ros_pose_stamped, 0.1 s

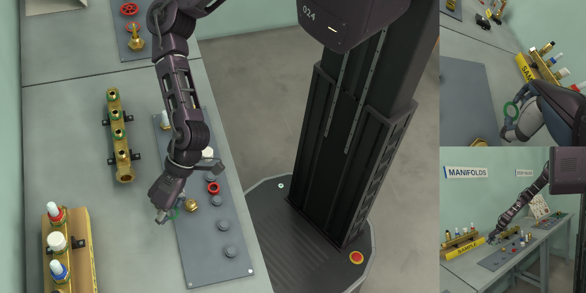R 485 -33 58, 0 0 -100, 97 25 0, 17, tips 14 19 91, 14 59 92, 5 37 55, -8 36 49, -18 34 44. Base. Camera 786 499 1123, -38 -46 -80, -77 63 0
pose: {position: {x: 0.4853, y: -0.0326, z: 0.0581}, orientation: {x: 0.613, y: 0.790, z: -0.001, w: 0.002}}
gripper: {position: 0.0169}
thumb: {thumb_x: 0.0141, thumb_y: 0.0186, thumb_z: 0.0911}
index: {index_x: 0.0140, index_y: 0.0586, index_z: 0.0916}
middle: {middle_x: 0.0052, middle_y: 0.0375, middle_z: 0.0549}
ring: {ring_x: -0.0081, ring_y: 0.0355, ring_z: 0.0490}
little: {little_x: -0.0180, little_y: 0.0342, little_z: 0.0445}
base: {forward: 0.0000, left: 0.0000, turn_left: 0.000}

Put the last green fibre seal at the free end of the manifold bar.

pose: {position: {x: 0.4854, y: -0.0924, z: 0.0781}, orientation: {x: 0.612, y: 0.791, z: -0.002, w: 0.001}}
gripper: {position: 0.0016}
thumb: {thumb_x: 0.0150, thumb_y: 0.0336, thumb_z: 0.0851}
index: {index_x: 0.0166, index_y: 0.0441, index_z: 0.0846}
middle: {middle_x: 0.0052, middle_y: 0.0369, middle_z: 0.0550}
ring: {ring_x: -0.0081, ring_y: 0.0357, ring_z: 0.0487}
little: {little_x: -0.0175, little_y: 0.0335, little_z: 0.0446}
